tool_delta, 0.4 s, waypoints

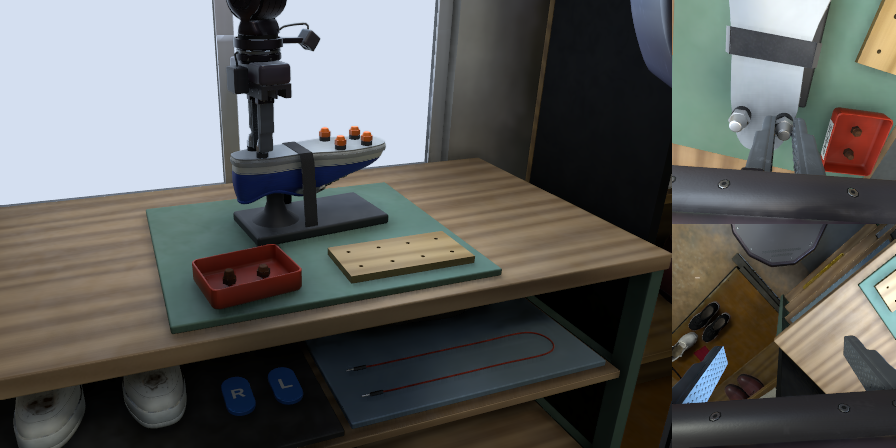R 445 27 717, 0 100 0, -96 0 28, 110. L -109 239 885, 0 100 0, 52 0 -85, 15. Base. Camera 406, 0 39 92, 100 -1 0

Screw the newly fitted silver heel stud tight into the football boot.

R500500500500500500500 L499500499500500578511 B500500500
